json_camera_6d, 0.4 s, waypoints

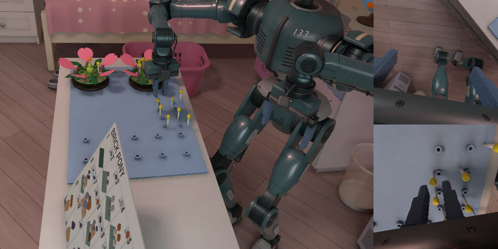R -94 -111 1382, -10 79 60, 91 -17 37, 21. L 246 18 999, -10 78 61, -66 -51 55, 110. Base. Camera 858, 10 -78 -61
{"right": {"position": [-0.094, -0.111, 1.382], "rotation": [-0.391, -0.589, 0.707, 0.915, -0.167, 0.367], "gripper": 0.021}, "left": {"position": [0.246, 0.018, 0.999], "rotation": [-0.740, 0.352, -0.572, -0.665, -0.511, 0.546], "gripper": 0.110}, "base": [0.000, 0.000, 0.000]}

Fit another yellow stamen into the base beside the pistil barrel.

{"right": {"position": [-0.101, -0.091, 1.398], "rotation": [-0.391, -0.595, 0.702, 0.916, -0.175, 0.361], "gripper": 0.021}, "left": {"position": [0.246, 0.018, 0.999], "rotation": [-0.740, 0.352, -0.572, -0.665, -0.511, 0.546], "gripper": 0.110}, "base": [0.000, 0.000, 0.000]}
